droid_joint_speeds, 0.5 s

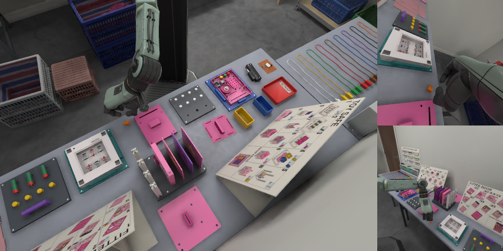R joints -11 14 71 -37 -88 95, 584 -29 53, 0 0 -100, 15 -99 0, 5, tips 23 39 129, 24 74 131, 8 52 89, -14 49 80. Torso joints 819. Base. Camera 956 258 770, -45 -4 -89, -12 99 1

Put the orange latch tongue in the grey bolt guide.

[0.00, 0.03, -0.09, 0.01, 0.04, 0.03, 0.95, 0.000, 0.000, 0.000, 0.000, 0.000, 0.000, 0.000, 0.000, 0.000, 0.000, 0.000, 0.000, 0.000, 0.000, 0.000, 0.000]
